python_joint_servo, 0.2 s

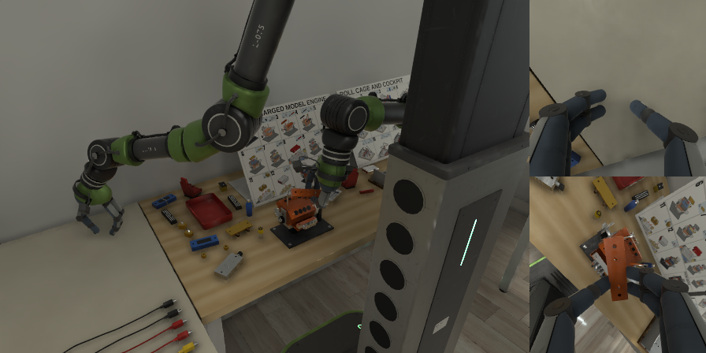R joints -92 -7 108 3 -89 114, 142 125 953, 55 -7 -83, 74 -40 53, 15, tips 0 -16 144, 12 16 146, -12 16 146. L joints 44 15 64 -18 -42 -152, 442 604 840, 0 0 -100, 46 89 0, 30, tips 0 25 145, 12 -23 146, -12 -23 146. Torso joints 782. Base. Camera -440 581 1421, 76 -42 -50, -49 -87 -3
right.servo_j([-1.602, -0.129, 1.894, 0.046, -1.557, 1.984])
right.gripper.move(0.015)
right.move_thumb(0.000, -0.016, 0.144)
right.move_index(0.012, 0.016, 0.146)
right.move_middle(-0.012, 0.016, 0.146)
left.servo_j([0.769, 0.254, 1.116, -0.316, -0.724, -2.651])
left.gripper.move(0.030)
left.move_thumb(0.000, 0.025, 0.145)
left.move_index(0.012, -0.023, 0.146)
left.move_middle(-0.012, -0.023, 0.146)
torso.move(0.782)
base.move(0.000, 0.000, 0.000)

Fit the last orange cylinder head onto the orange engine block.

right.servo_j([-1.663, -0.147, 1.770, -0.059, -1.581, 1.714])
right.gripper.move(0.000)
right.move_thumb(0.000, 0.009, 0.131)
right.move_index(0.012, -0.007, 0.135)
right.move_middle(-0.012, -0.008, 0.135)
left.servo_j([0.769, 0.252, 1.119, -0.316, -0.726, -2.651])
left.move_index(0.012, -0.022, 0.146)
